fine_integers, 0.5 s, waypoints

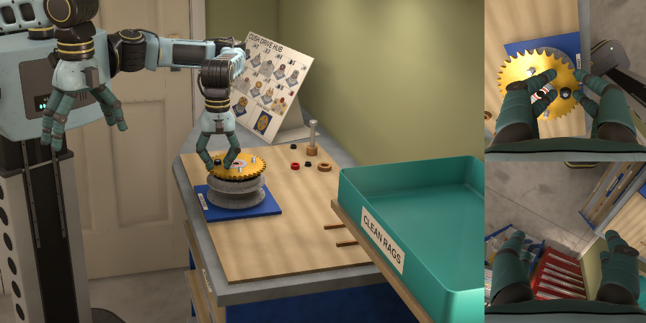R 560 -192 372, 0 0 -100, 0 100 0, 112, tips 19 -66 131, 19 66 131, -19 66 131, -19 -66 131. L 435 232 138, 5 -4 -100, -63 -77 0, 24, tips 19 20 131, 19 -20 131, -19 -20 131, -19 20 131. Base. Camera 1507 -717 785, -66 63 -41, 69 72 0
56038,-19196,37176,-1,-31401,17,11170,1858,-6586,13115,1857,6571,13121,-1857,6571,13121,-1857,-6571,13121,43525,23223,13806,29344,-10491,880,2361,1851,2011,13085,1857,-1970,13079,-1857,-1998,13102,-1857,2008,13098,0,0,0

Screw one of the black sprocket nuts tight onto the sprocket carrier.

56058,-19159,37180,1,-31406,30,11170,1858,-6583,13116,1857,6567,13122,-1857,6567,13122,-1857,-6567,13122,43605,25509,13864,29879,10411,985,2375,1851,2023,13071,1857,-1947,13117,-1857,-1980,13096,-1857,2080,13096,13,-9,2
